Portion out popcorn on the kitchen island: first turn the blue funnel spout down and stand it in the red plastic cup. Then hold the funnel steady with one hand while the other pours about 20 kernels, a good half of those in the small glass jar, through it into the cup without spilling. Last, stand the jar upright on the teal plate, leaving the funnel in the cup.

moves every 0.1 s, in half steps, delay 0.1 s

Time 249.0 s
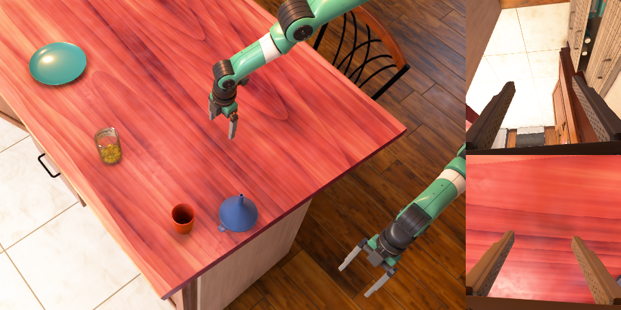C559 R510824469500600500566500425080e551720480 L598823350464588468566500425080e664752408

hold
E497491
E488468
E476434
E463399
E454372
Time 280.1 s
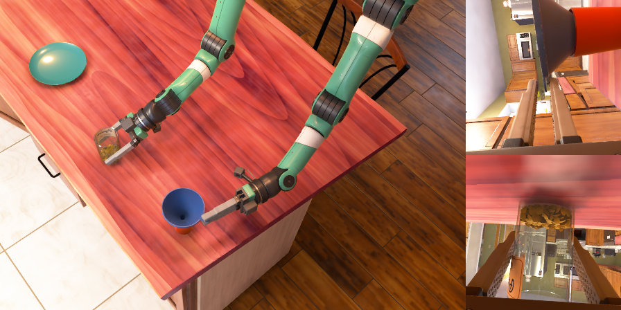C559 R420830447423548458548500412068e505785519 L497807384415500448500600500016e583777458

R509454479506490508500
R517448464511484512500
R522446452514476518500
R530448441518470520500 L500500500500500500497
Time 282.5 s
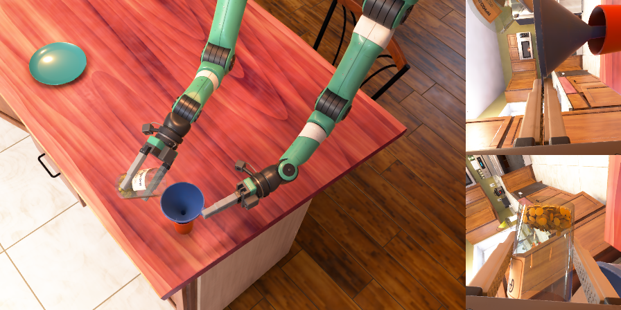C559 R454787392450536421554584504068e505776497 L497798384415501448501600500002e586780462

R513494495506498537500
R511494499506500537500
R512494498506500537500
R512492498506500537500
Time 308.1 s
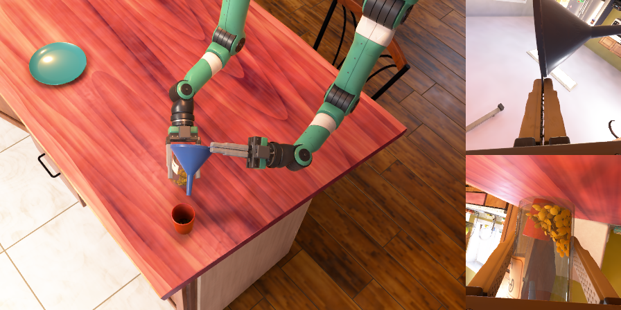C559 R483819421508536407598516514068e513788529 L501768418407464489496540408001e594785473

R519492497485482501500 L491488543456498485500
R514490497488484502500 L491490543456496485500
R511492499489488501500 L491492543456496485500
R508494498494492501500 L491492543454496486500
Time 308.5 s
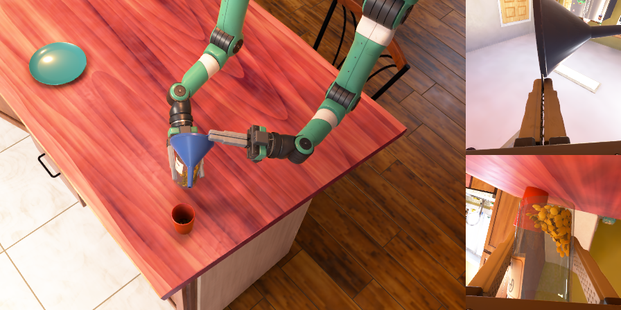C559 R486818421517528405596519523068e511788527 L499766426404471496500514401001e596786475

L493494542456498485500
L494496544456498485500
L493498542456496485500
L491502543456496485500
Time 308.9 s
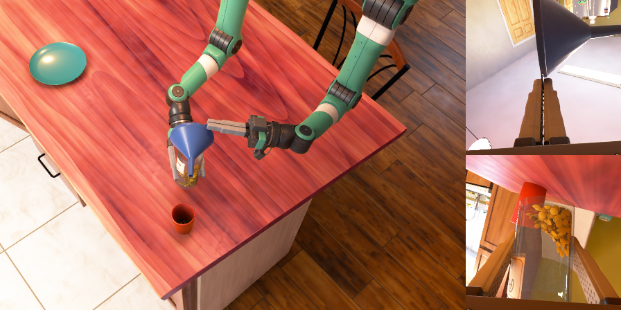C559 R487817421519526405595520525068e510787526 L498765433402480501502486401001e597787478

L493506542456496485500
L493508542456498485500
L493514542457498482500
L492516540457498482500
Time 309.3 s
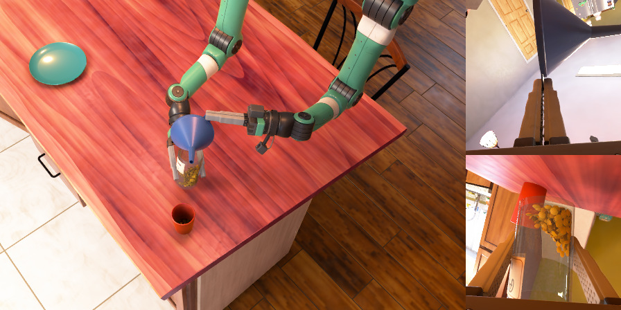C559 R487817421519526405595520525068e510787526 L497766441401490503502460408001e599788481

L493522538457496482500
L496526534456498485500
L498530526455498488500
L499530519455500492500
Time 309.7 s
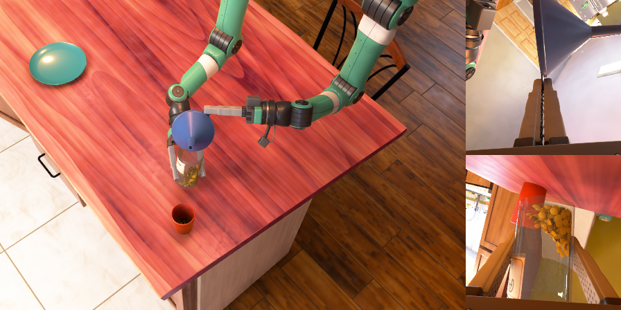C559 R487817421519526405595520525068e510787526 L496769447400500502498440420001e600788484

L498532510455500497500
L500532504454502499500
L500532500453502500500
L501532497453502500500
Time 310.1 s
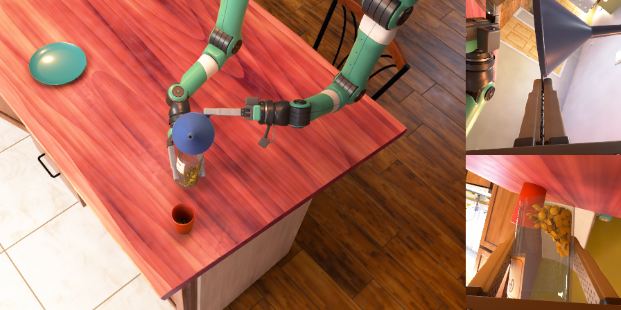C559 R487817421519526405595520525068e510787526 L496775449400504502496418442001e602788486

L503528496453502500500
L502526495453502500500
L502522492453500500500
L499522489454500502500
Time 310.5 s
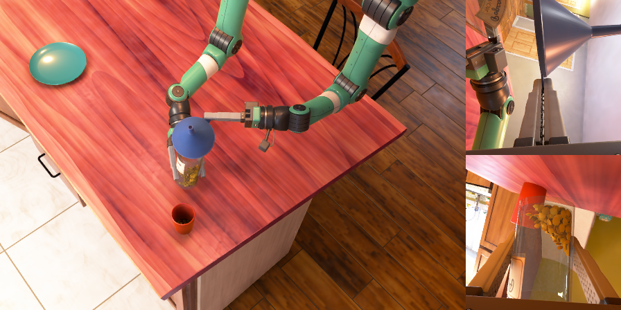C559 R487817421519526405595520525068e511787526 L496780448400504502496405468001e603788487

L501518488457500500500
L501514488462502500500
L501510493470502500500
L499506494480500501500
